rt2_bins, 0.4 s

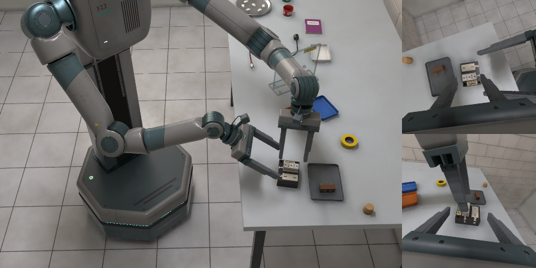R 726 191 82, 63 55 -55, 66 -75 0, 114. L 754 239 97, 17 -20 -96, -75 -66 0, 70. Camera 1338 -592 1332, -52 40 -75, 62 78 -2

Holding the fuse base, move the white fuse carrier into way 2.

0 128 128 127 128 128 128 28 128 128 127 128 128 128 116
